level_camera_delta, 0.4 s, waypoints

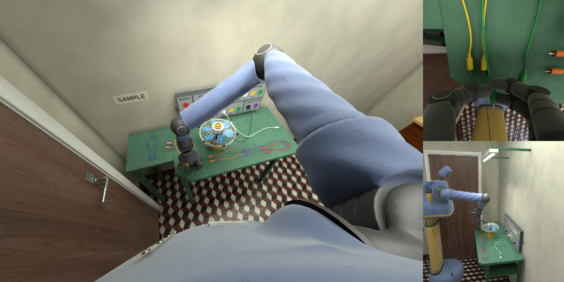R -127 811 397, 1 100 -4, 97 0 24, 0, tips 0 -14 158, 15 4 159, -15 14 161. Base. Head -12 53. Camera 849, 0 80 60, 100 0 0

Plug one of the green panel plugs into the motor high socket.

R507413527500564501499t500512493i500491494m500487494 B500500500
